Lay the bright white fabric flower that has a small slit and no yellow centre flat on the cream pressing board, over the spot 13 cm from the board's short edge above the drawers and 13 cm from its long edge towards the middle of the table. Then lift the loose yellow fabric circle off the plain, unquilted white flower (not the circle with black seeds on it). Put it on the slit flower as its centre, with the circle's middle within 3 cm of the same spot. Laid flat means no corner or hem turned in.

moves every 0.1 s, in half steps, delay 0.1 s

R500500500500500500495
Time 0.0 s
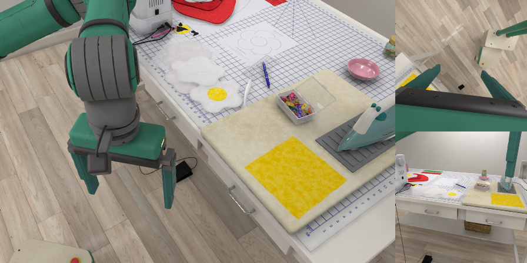C547 R473638337500600500402500519128e449588429

R501502513500496500500
R503504533500492500494
R506506558500490500500
R509508578500488500495
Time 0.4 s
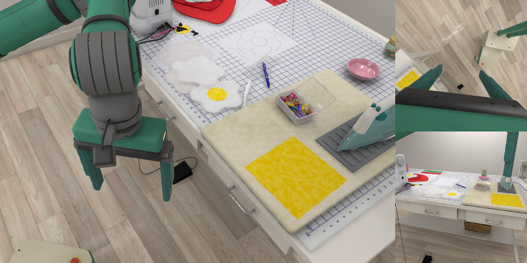C547 R474639344500600500401500514117e447588435

R510512593500488500500
R511514602500488500494
R512516607500488500500
R512518607500488500495
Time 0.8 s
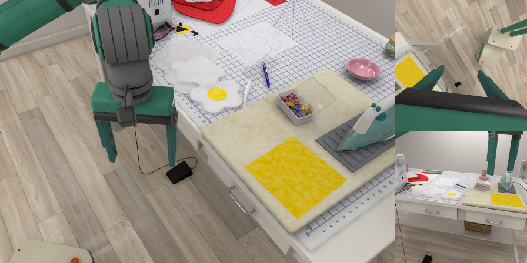C547 R476642366501600500400501505106e441590454

R512520607502488501500
R512520607501488503494
R512522607501488503500
R512522607500488500495e458526572
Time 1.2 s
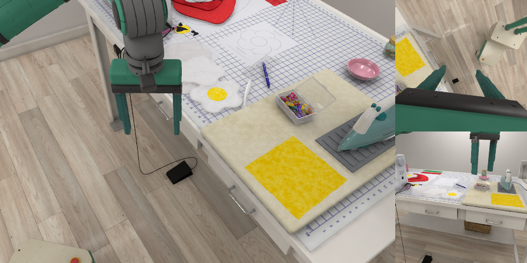C547 R479646389500600500400500496095e432594472

R512524605501488498500
R512526605502488501494
R512526605502488501500
R512526605500488500495
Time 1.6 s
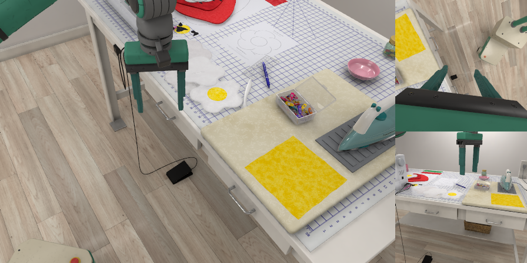C547 R482653415500600500401500486078e422600487

R510528604500488500500
R510530604502488501494
R510532604502488501500
R513532603503486499494
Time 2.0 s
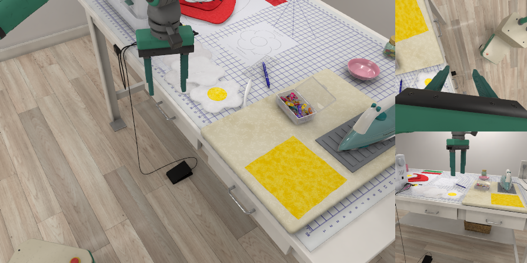C547 R484658435500600500402499478073e411605497

R511534602501486498500
R511536602500488500495e462532533
R511538602502488501500e466532528
R512538600503488499494
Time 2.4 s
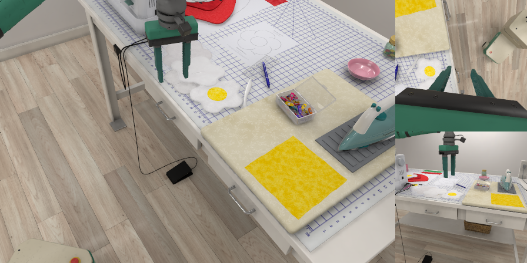C547 R486667458500600499405499468062e403612504

R510540600501488498500
R513544599500488500495
R513546599503488499500
R511548596503488499494
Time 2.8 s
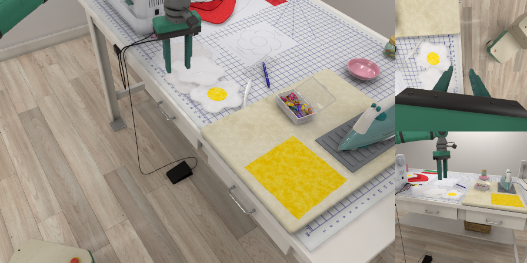C547 R489677482500600500409500459044e397617508

R509550595503488499500
R511556591500488500495
R510560589500488500500
R509566584503488499494
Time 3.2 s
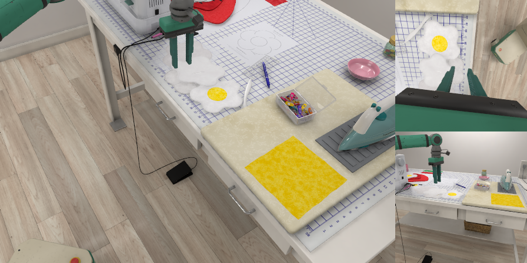C547 R491688500499600499413499451040e395624510

R510570576503488499500
R508570565503488499500
R507566545501488498500
R505558527501488498500
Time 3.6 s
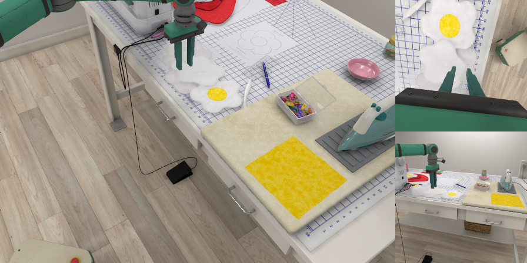C547 R492705515500600499418499443034e396632510

R503546514503492499500
R502532507
R501518503
hold
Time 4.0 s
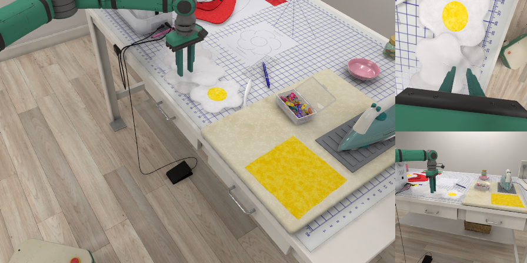C547 R493711516500600500420500441034e396636509

hold
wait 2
R501500498
R501504496
R501508496e503514499
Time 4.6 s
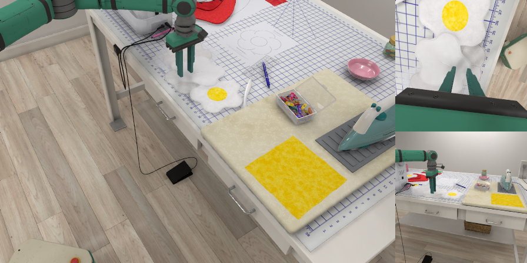C547 R493711516500600500419500441034e396636509

R501510496e503514499
R502510494
R501510496
R501512496
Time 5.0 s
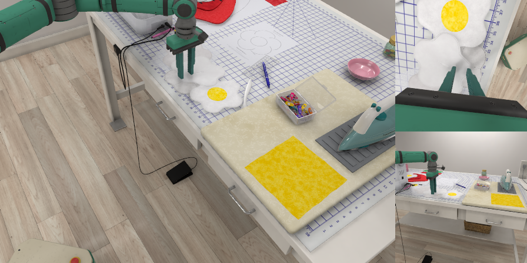C547 R493713516500600500420500441034e396638509

R501510492
R498510499
R499500504
R498500506
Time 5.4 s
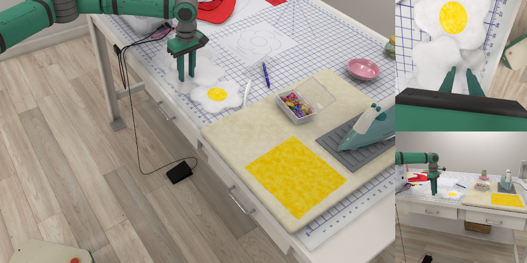C547 R494715514500600500419500441034e397639509

R496500505
R499500502
R503500499
R503500497
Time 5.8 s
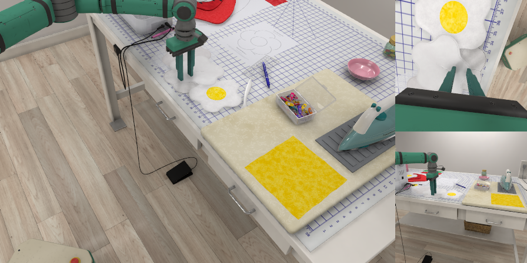C547 R493715515500600500420500441034e396639509

hold
R500502500
R499502502500500500495
hold
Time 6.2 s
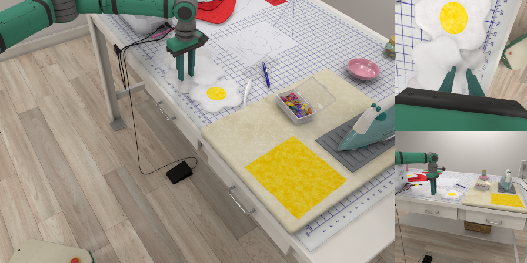C547 R493715515500600500419500441031e397639509

R500502500500500500495
hold
R500502500500500500495
hold
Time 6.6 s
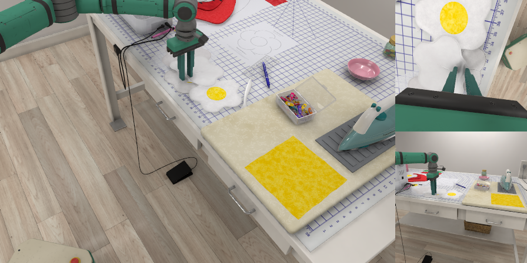C547 R493715515500600500419500441019e397639509

R498502499500500500495
hold
R500502500500500500495
hold
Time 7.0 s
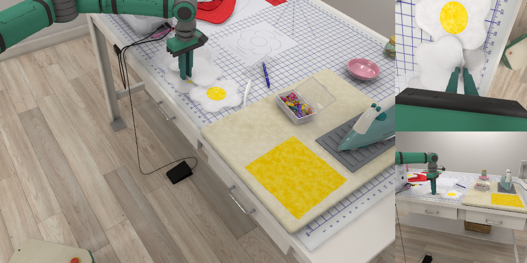C547 R493715515500600501419501441010e396639509

R500502500500500500497
hold
R500498500
R502480501
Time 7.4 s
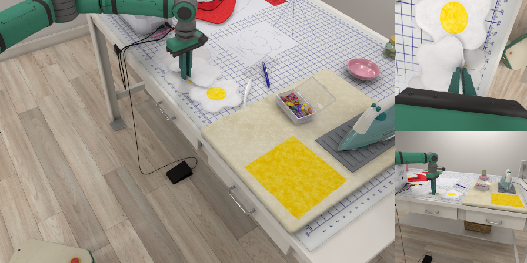C547 R493715515500600501419501441008e396638509

R505456504498498499497
R506444507
R506446507499500502500
R506464502
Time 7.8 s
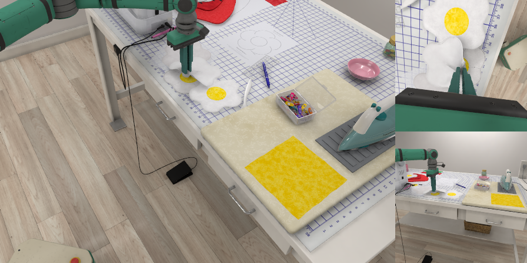C547 R494704516500600500420500440007e398633509

hold
hold
hold
hold
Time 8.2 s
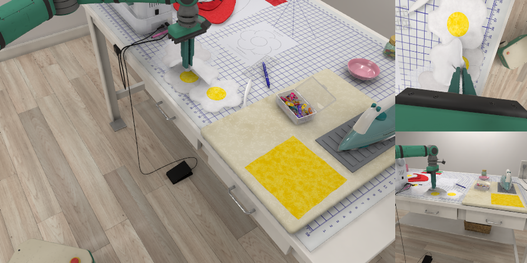C547 R495702516500600500420500440007e398632508

hold
hold
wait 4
R503472503501488498500
R505444504501474498500
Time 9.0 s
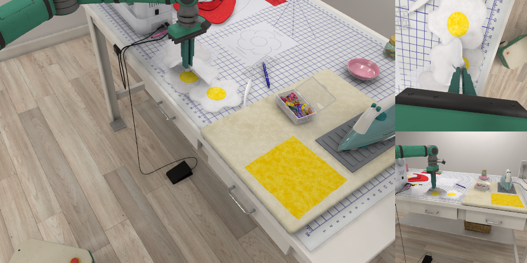C547 R495702516500600500420500439007e398631508

R505418504498468499500
R506404502498468499500
R511396498499468497500
R521402491500468500500
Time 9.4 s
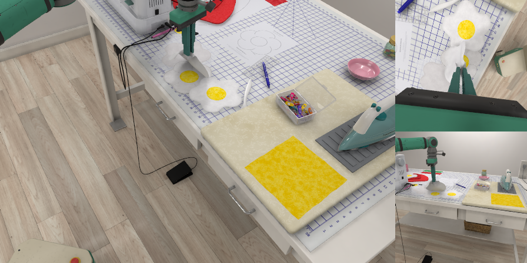C547 R496683517501600500437501422007e399620507

R540420472500470500500
R560442452501470498500
R572468439501468498500
R576486432499468497500
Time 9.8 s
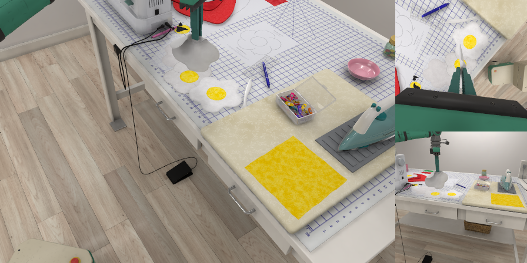C547 R508667507503600500460501408007e411612499

R577498430499470497500
R577498430501470498500
R579498431501468498500
R579498431501468498500
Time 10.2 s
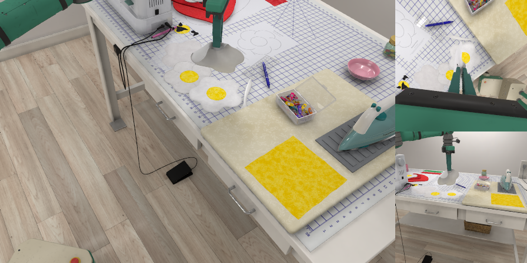C547 R526666492504600500483500401006e428611484

R577500430501470498500
R574504427501470498500
R566516424501468498500
R559530422501470498500
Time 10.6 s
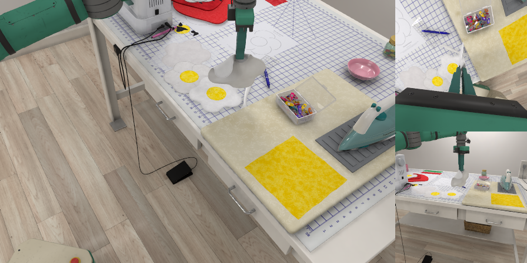C547 R540667478504600500504500400006e444612463

R544546422501482498500
R529558421
R519566426501500498500
R515570425
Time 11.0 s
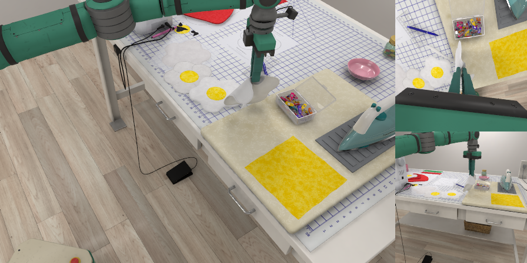C547 R548678461504600501515500401006e449618454

R511570430
R509566431
R508560437
R509558441
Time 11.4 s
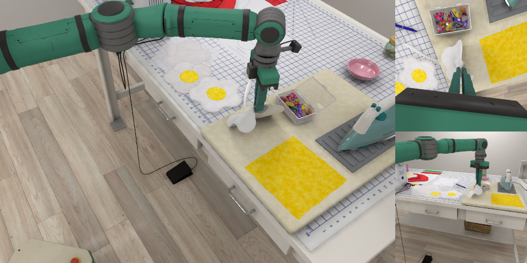C547 R551693446505600501515500401006e451626451

R509550446
R507542452
R505532457
R506524462
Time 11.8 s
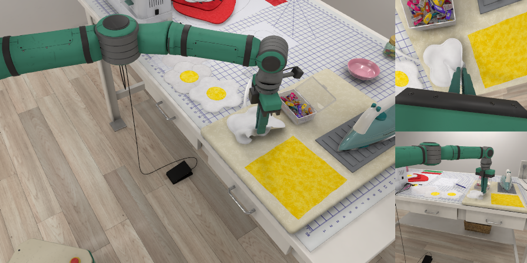C547 R553704434505600501515500401006e453631445

R505518470
R503512475
R502504488
hold
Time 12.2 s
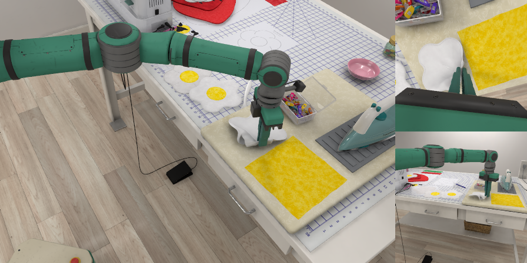C547 R553707428505600501515500401006e454633442

R500500500
hold
hold
R500500500500500500528
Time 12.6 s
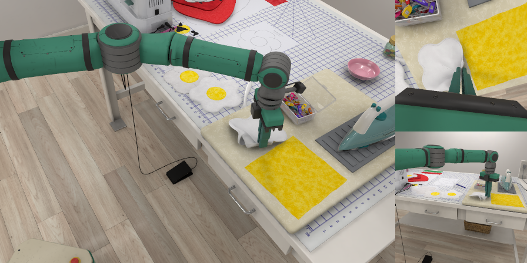C547 R554707428505600501515500401006e454633442

hold
hold
hold
R499496502500502500500
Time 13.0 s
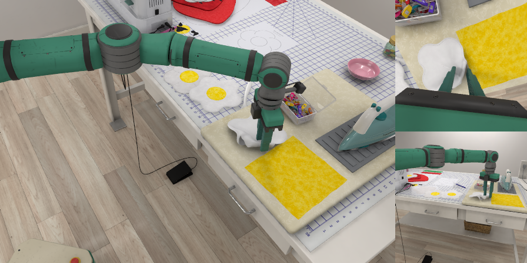C547 R554707428505600501515500401034e454633442

R500480504501508498500
R502462511501516498500
R502456530499518497500
R501460549498518499500
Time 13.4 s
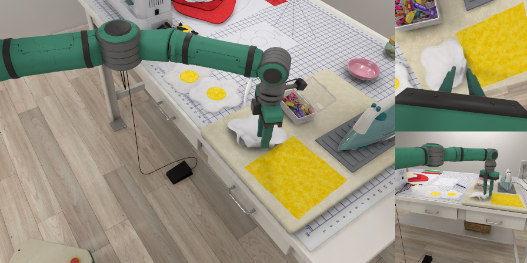C547 R554701431506600501505500400034e453629445

R501472571500520500500
R505488579501520498500
R504508582499518497500
R502522569499520497500
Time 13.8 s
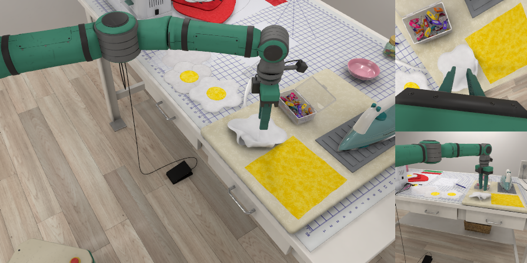C547 R554697445507600499492500400034e452628448

R502530552501520498500
R502532535503518499500
R502530518501510498500
R501524509
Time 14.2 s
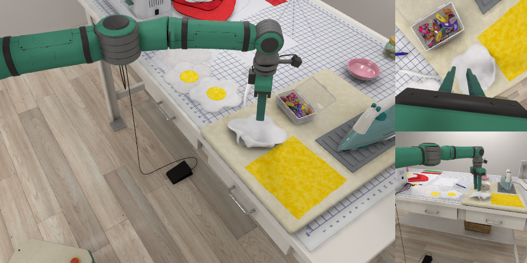C547 R555704455508600498478500402034e452632448

R500512504
hold
hold
hold
R500504500
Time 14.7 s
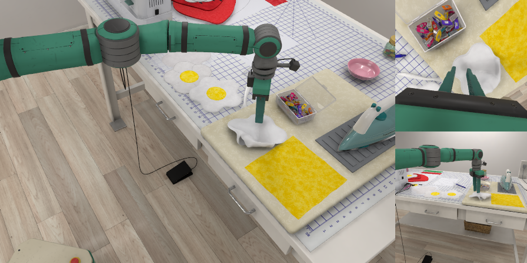C547 R555706456509600498478500402034e452633448

R499508502
R499510502
R499510502
R500512500
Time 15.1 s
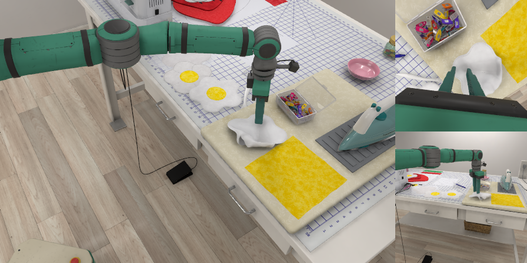C547 R555708456509600498478500402034e452634448

R500512500
R500512500
R500510500
R500500500
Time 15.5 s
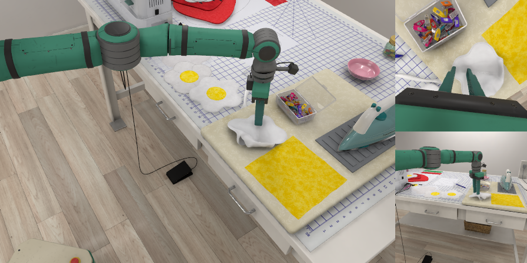C547 R555710456509600498478500402034e452635447

hold
hold
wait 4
R500502500500500500495
hold
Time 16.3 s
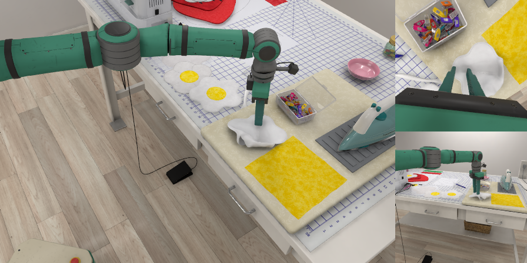C547 R555710456509600498478500402034e452635447

R500502500502500501495
hold
R499502502500500500495
hold
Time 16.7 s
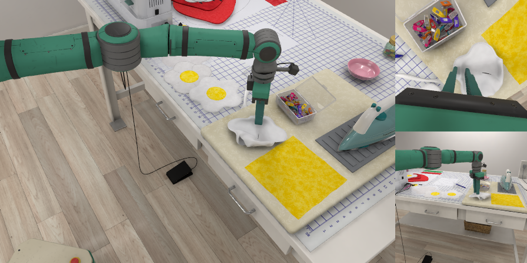C547 R555710456508600498478500402020e453635447

R499502502500500500495
hold
R499502502500500500495
hold
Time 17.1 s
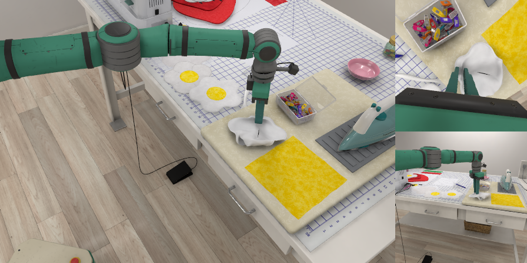C547 R555710456508600498478500402010e453635447

R500502500500500500497
hold
R500502500500500500497
hold
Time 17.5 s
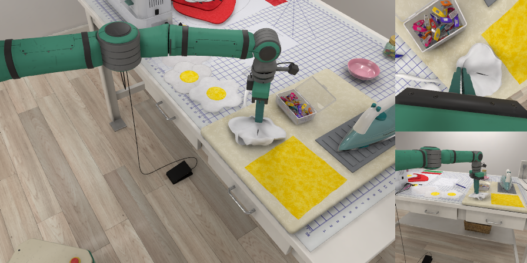C547 R555710456508600498478500402002e453635447

R500498500
R501480498
R500456496
R498442493500500500504
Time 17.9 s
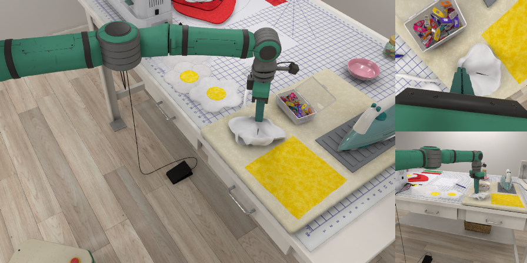C547 R555707456508600498478500402002e452632448

R497444490
R496466492
hold
hold
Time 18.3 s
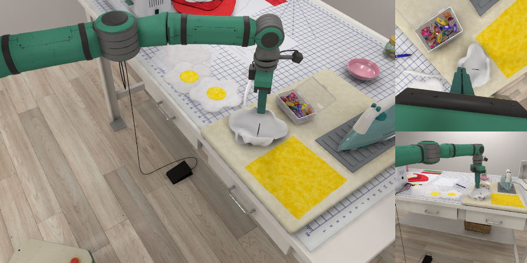C547 R554697454508600498478500402002e452628449

R500500500
hold
hold
R500476494500496500500
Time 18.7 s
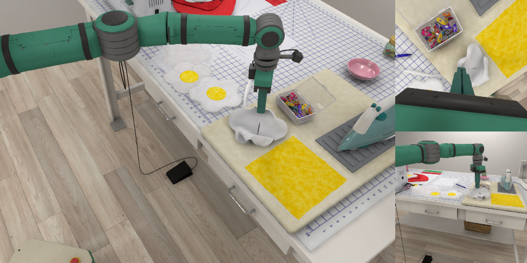C547 R554697454508600498478500402002e452628449

R499448485500494500500
R497426473500494500500
R496418464500492500500
R495414451500492500500
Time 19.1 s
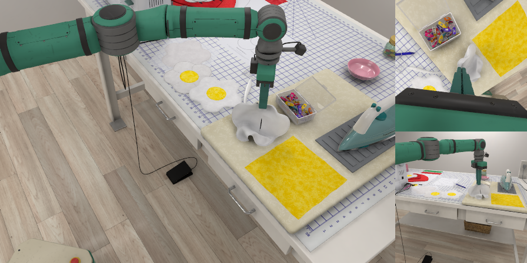C547 R554683449509600499483500401002e451620449

R494414440500492500500
R495422428500492500500
R492434418499494502500
R494448408499494502500
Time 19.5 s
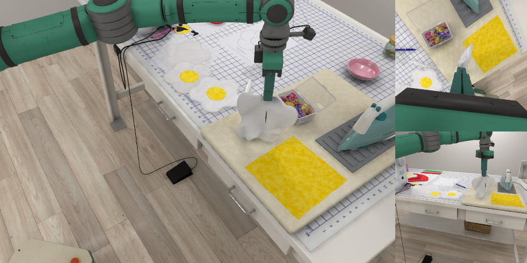C547 R553668436509600499488500401002e452611444

R493460404500492500500
R494478406500492500500
R495488415498492499500
R496496426498492499500
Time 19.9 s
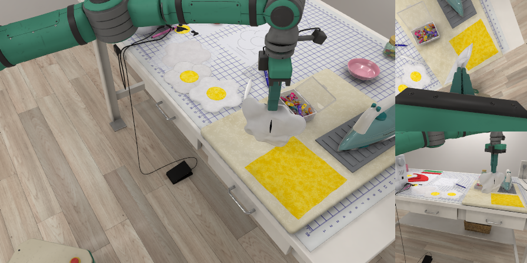C547 R552661413509600500495500400002e453608437

R497500439500494500500
R498504452
R498504465
R500502483
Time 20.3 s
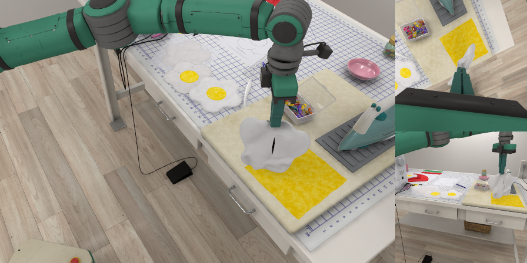C547 R551661403509600500498501400002e454608431

hold
hold
hold
hold
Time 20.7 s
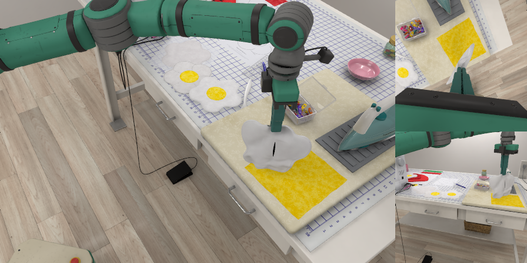C547 R552661402509600500498500400002e455608431

hold
hold
hold
hold
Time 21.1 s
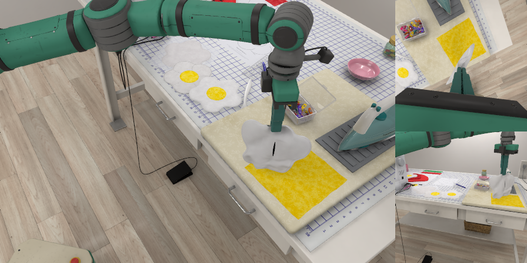C547 R552661402509600500497500400002e455608431

hold
hold
hold
hold
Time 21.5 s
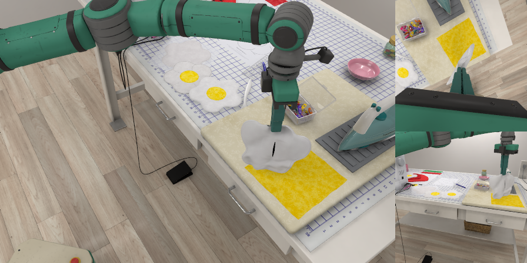C547 R552661402509600500497500400002e455608431

hold
hold
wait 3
R497516514499490502500
R496534528499482502500
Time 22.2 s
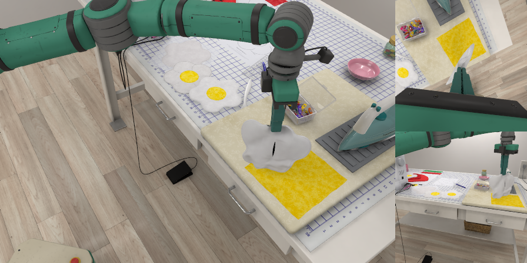C547 R551661402509600500498500400002e455608432

R495548543499478502500
R496556552499480502500
R500564562499488502500
R501566571
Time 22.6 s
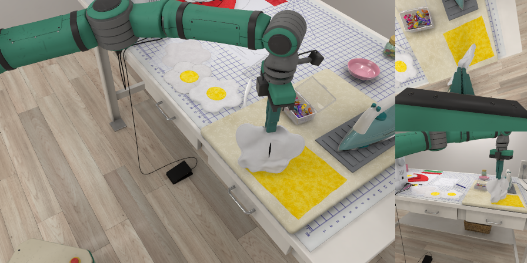C547 R551673412507600501513500401002e454614440

R502566575
R500566575
R501564571
R502560569
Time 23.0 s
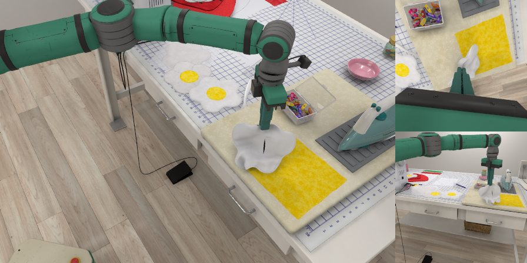C547 R551687428506600501514500401002e451622449

R502556565
R500554562
R501548554
R501538549
